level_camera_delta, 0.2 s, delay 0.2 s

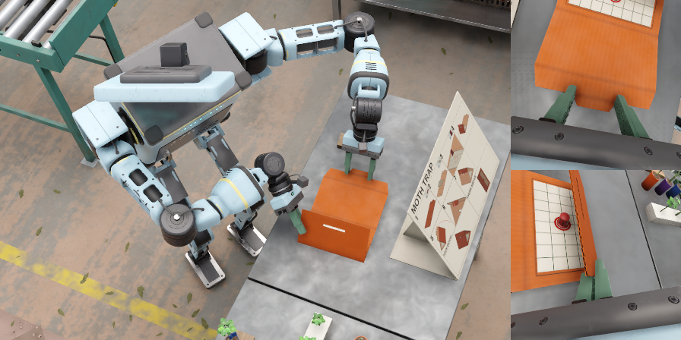R -102 1748 1033, 37 68 -64, -34 -54 -77, 1. L 73 1734 1204, -17 91 -38, -92 -1 40, 59. Base. Camera 1787, -11 81 58, 99 13 0

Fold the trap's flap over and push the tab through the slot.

R500502501501499500499 L489454472542500481495
